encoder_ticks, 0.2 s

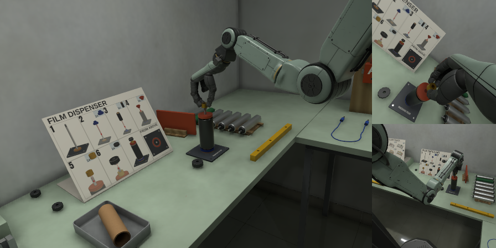R joints -31 21 91 12 -78 -19, 581 369 214, 0 0 -100, 62 78 0, 16, tips 20 38 148, 31 72 150, 8 73 150, -13 52 68. Torso joints 801. Camera -444 449 538, 93 0 -37, -3 -100 -8
1698,2286,3089,2189,1164,1826,16,20,38,148,31,72,150,8,73,150,-13,52,68,801

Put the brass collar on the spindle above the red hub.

1698,2279,3064,2190,1196,1819,1,21,52,144,30,65,147,7,65,147,-13,51,67,801
